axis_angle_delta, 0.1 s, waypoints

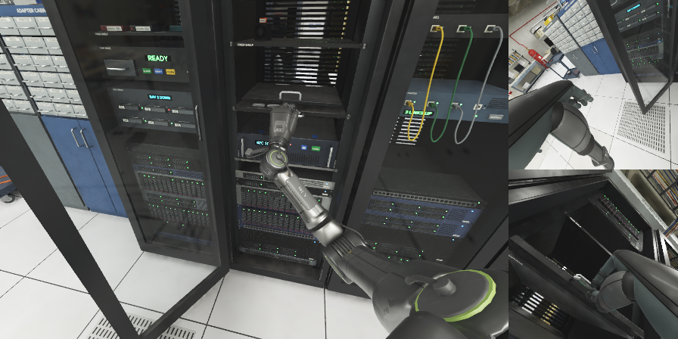R 780 -585 1047, 63 -76 -17, 15 -10 98, 0, tips 18 50 147, 19 64 149, 5 63 149, -15 67 146, -33 61 130. L 445 404 1183, 0 0 -100, -100 0 0, 114, tips 18 13 147, 25 -124 148, 5 -124 149, -15 -125 145, -33 -123 122. Camera 133 -49 1331, 72 -45 -53, -53 -85 0

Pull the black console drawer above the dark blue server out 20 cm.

right position: -5.8 5.9 0.3; rotation: -0.39 -0.92 0.06 0.7; thumb: 0.5 3.6 -2.0; index: 0.4 -2.1 -0.9; middle: 0.1 -1.1 -0.6; ring: 0.1 -0.8 -0.3; little: 0.0 0.0 0.0
left position: -0.1 0.1 0.0; rotation: -0.58 -0.81 0.09 0.1
